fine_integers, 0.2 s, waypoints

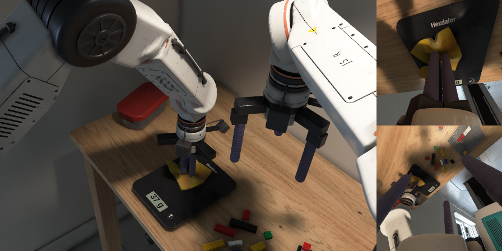R 592 25 283, 0 0 -100, 0 -100 0, 116. L 595 251 35, 0 0 -100, 0 -100 0, 9. Camera 161 -252 775, 48 57 -66, 78 -62 3
59201,2532,28255,31404,2,-20,11600,59493,25089,3498,-31410,9,12,908

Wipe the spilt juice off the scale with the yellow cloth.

59220,2544,28223,31407,3,-10,11600,59418,22706,3491,-31412,14,41,440
